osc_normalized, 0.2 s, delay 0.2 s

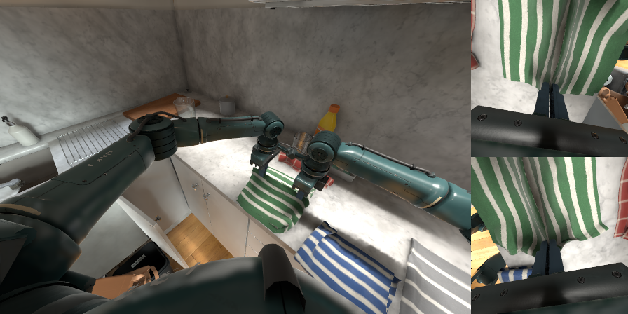R 454 -132 989, 4 -2 -100, 86 -51 4, 2. L 529 1 989, 4 0 -100, -86 50 -4, 4. Base. Head 12 42. Camera 111 17 1431, 73 15 -67, 21 -98 0

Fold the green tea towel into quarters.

[0.031, -0.022, 0.160, -0.024, -0.043, -0.013, 0.94, 0.035, -0.026, 0.159, -0.031, -0.044, -0.011, 0.92, 0.000, 0.000, 0.000, 0.000, 0.000]
